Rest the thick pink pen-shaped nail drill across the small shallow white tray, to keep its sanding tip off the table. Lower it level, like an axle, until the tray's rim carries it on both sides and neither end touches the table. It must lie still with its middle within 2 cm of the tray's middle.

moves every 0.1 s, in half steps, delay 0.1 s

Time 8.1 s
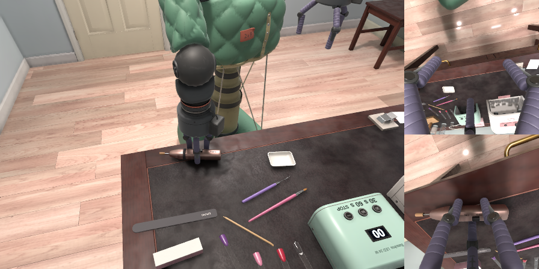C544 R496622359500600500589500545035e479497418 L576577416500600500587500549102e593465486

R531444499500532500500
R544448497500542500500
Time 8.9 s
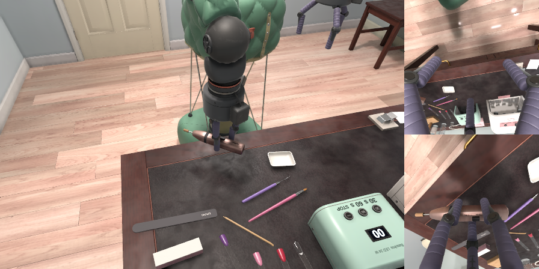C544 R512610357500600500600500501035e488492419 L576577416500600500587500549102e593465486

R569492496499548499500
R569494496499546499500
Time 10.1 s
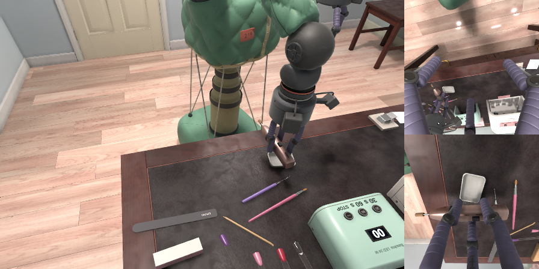C544 R546613353500600500568500427035e509504416 L577577416500600500587500549102e592465486

R518510501499530499500
R510504501499518499500
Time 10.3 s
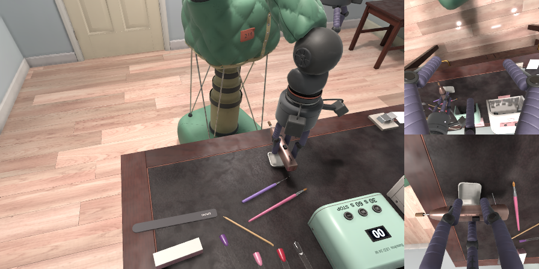C544 R548615353500600500559500419035e510505416 L577577416500600500587500549102e592465486

hold
hold
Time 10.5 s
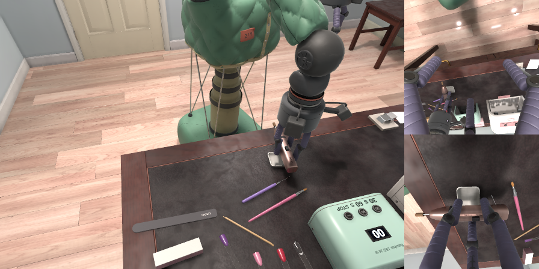C544 R549615353500600499555499416035e511506416 L576577416500600500587500549102e592465486

hold
hold
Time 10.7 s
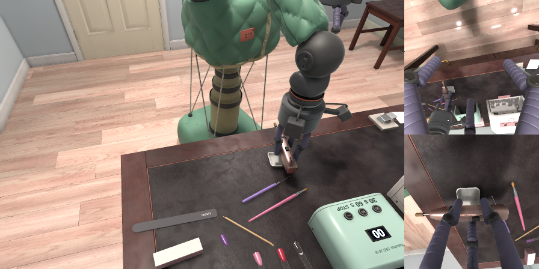C544 R549616353500600499555499416035e511506416 L576577416500600500587500549102e592465486

R500500503
R500508503
R500518503
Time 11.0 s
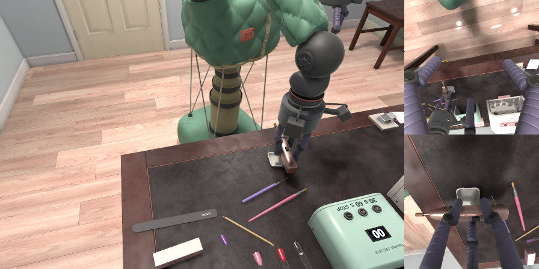C544 R549616353500600499555499416035e511506416 L576577416500600500587500549102e592465486

R501522501
R501522501
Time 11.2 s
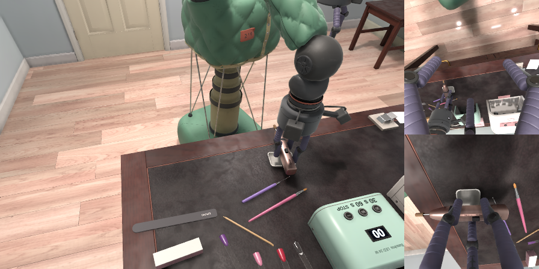C544 R549618353500600500555499416035e511508415 L576577416500600500587500549102e592465486

R501518501
R500512503
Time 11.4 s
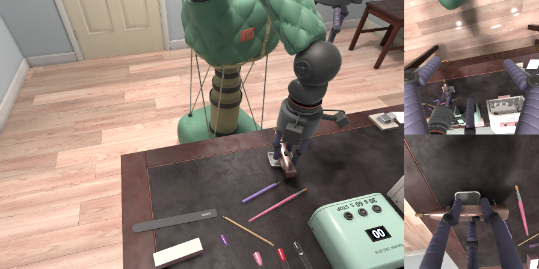C544 R549621353500600500555499416035e511509415 L576577416500600500587500549102e592465486

R500506503
hold
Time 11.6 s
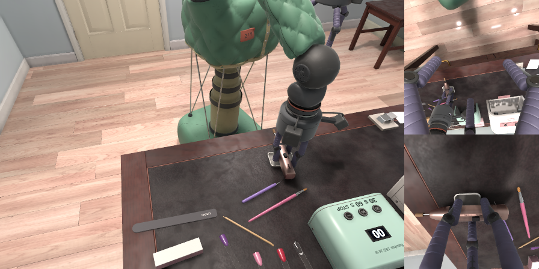C544 R549621353500600500555499416035e511510415 L576577416500600500587500549102e592465486

hold
R500498503
R500496503501502501527
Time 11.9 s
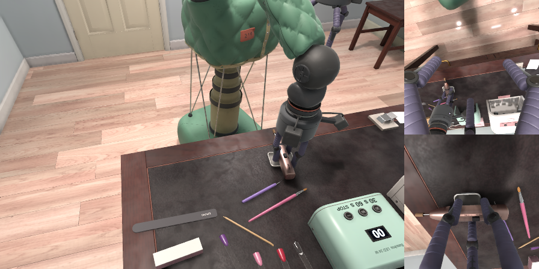C544 R549621353500600500555500416035e512510415 L576577416500600500587500549102e592465486

hold
hold
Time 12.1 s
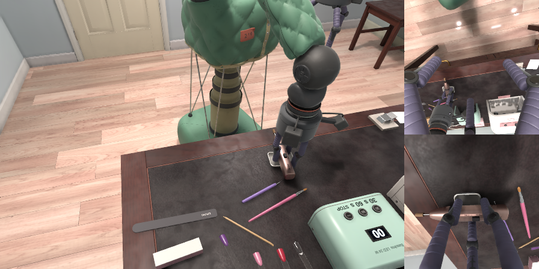C544 R549621353500600500554500416035e512510415 L576577416500600500587500549102e592465486

hold
hold
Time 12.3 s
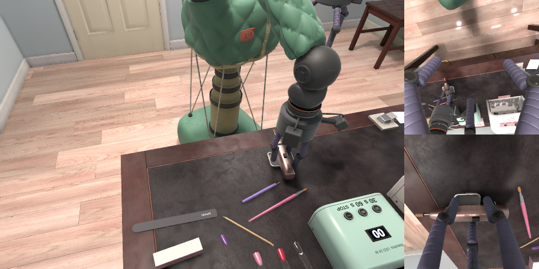C544 R549621353500600500554500416061e512511415 L576577416500600500587500549102e592465486

hold
R500494503
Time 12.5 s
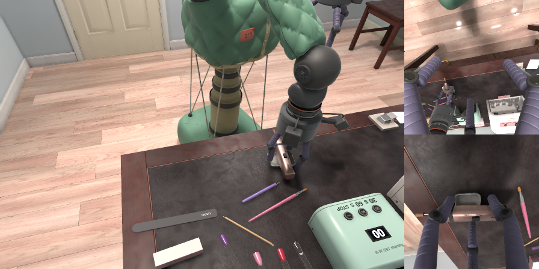C544 R549621353500600500554500416062e512511415 L576577416500600500587500549102e592465486

R500484503
R500472503
R502446504
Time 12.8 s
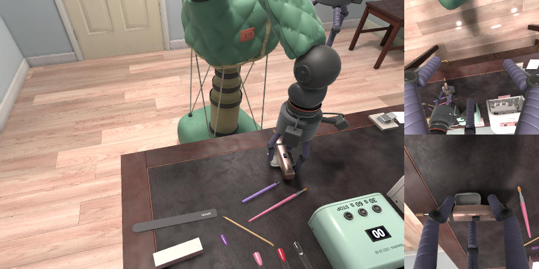C544 R549621353500600500554500416062e512509415 L576577416500600500587500549102e592465486

R502420504
R502394504
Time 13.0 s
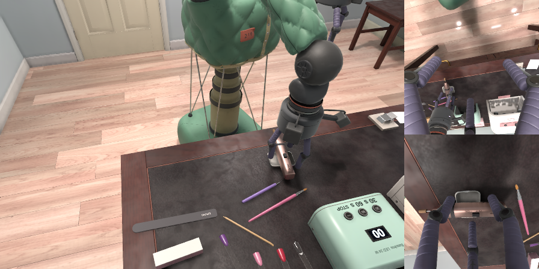C544 R549616353500600500554500416062e511505416 L576577416500600500587500549102e592465486

R501382501
R500396503
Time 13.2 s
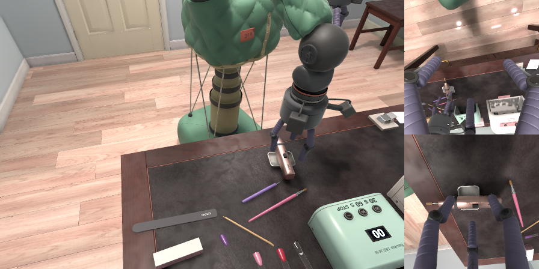C544 R549607353500600500554500416062e510499418 L576577416500600500587500549102e592465486

R500420503500500500500
R502454504
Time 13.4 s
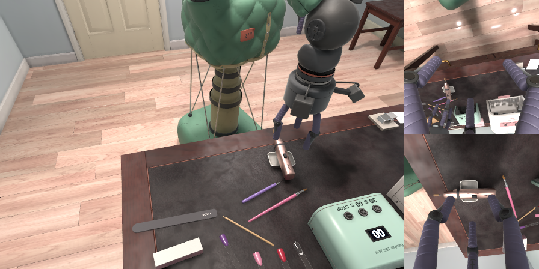C544 R549600353500600500554500416062e509496419 L576577416500600500587500549102e592465486

hold
hold
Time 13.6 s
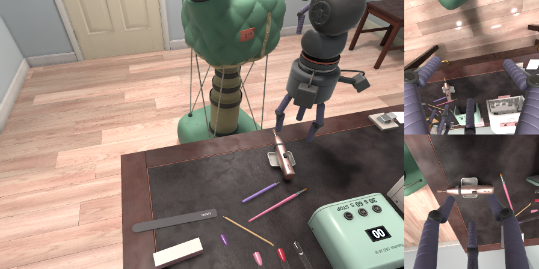C544 R549596353500600500554500416062e509494420 L576577416500600500587500549102e592465486

hold
hold
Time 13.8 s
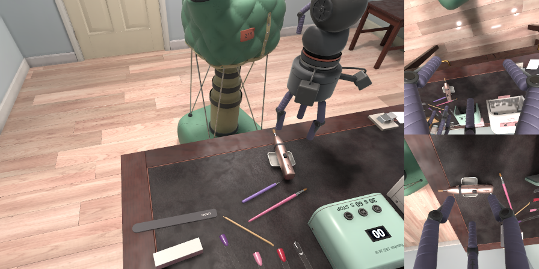C544 R549595353500600500554500416062e509493420 L576577416500600500587500549102e592465486

hold
hold
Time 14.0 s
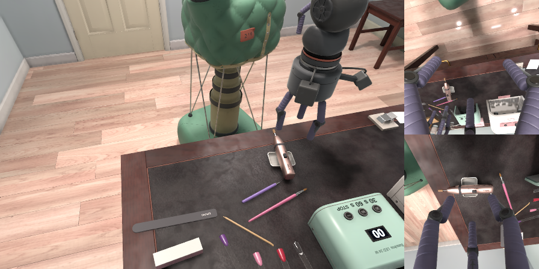C544 R549595353500600500554500416062e509493420 L576577416500600500587500549102e592465486

hold
hold
